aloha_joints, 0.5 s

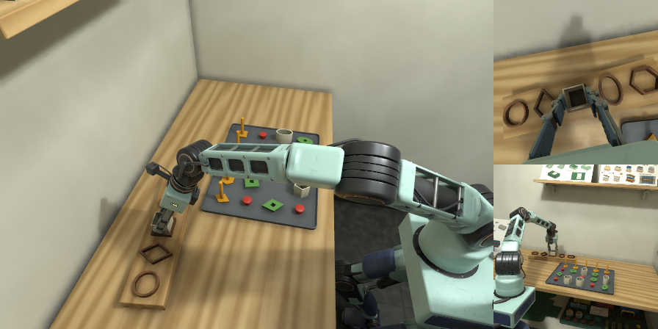R joints -24 56 -41 69 -129 -44 -33, 774 41 902, 45 6 -89, 12 -99 -1, 45. Torso joints 302. Base. Camera 454 461 1606, 13 -69 -71, -98 -20 1
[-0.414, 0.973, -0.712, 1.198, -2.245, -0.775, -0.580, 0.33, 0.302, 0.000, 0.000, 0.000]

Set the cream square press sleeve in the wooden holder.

[-0.413, 0.983, -0.713, 1.188, -2.248, -0.782, -0.573, 0.44, 0.301, 0.000, 0.000, 0.000]
